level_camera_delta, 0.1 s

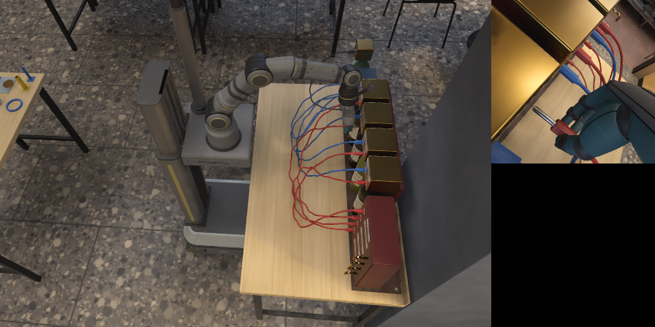R 326 1163 872, 13 96 24, -13 26 -96, 10, tips 12 28 104, 18 50 105, 3 51 105. Base. Camera 1476, -5 85 52, 100 5 0

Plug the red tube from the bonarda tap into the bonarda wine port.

R515500499499501498490t503519493i499487495m501494497 B500500500
